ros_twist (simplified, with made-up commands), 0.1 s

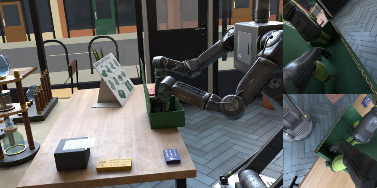R 477 -128 828, 1 -47 -88, -1 88 -47, 30, tips 15 33 123, 24 77 125, 6 79 125, -10 41 63, -22 39 57. L 512 18 798, 14 0 -99, -12 99 -1, 66, tips 15 -9 124, 24 -91 125, 7 -89 125, -10 -40 65, -21 -40 58. Base. Camera 641 1320 1329, -3 -96 -29, -100 5 -7

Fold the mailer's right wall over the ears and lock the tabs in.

right_twist: {linear: {x: 0.006, y: 0.035, z: -0.004}, angular: {x: 0.48, y: 0.02, z: 0.03}}
right_gripper: {position: 0.014}
right_thumb: {thumb_x: 0.000, thumb_y: -0.018, thumb_z: 0.006}
right_index: {index_x: 0.000, index_y: 0.000, index_z: 0.000}
right_middle: {middle_x: 0.000, middle_y: 0.000, middle_z: 0.000}
right_ring: {ring_x: 0.000, ring_y: -0.001, ring_z: 0.011}
right_little: {little_x: 0.000, little_y: 0.000, little_z: 0.000}
left_twist: {linear: {x: 0.000, y: 0.002, z: 0.008}, angular: {x: 0.00, y: 0.00, z: 0.00}}
left_gripper: {position: 0.068}
left_thumb: {thumb_x: 0.000, thumb_y: 0.000, thumb_z: 0.000}
left_index: {index_x: 0.000, index_y: 0.000, index_z: 0.000}
left_middle: {middle_x: 0.000, middle_y: 0.000, middle_z: 0.000}
left_ring: {ring_x: 0.000, ring_y: 0.000, ring_z: 0.000}
left_little: {little_x: 0.000, little_y: 0.000, little_z: 0.000}
cmd_vel: {linear: {x: 0.000, y: 0.000}, angular: {z: 0.00}}
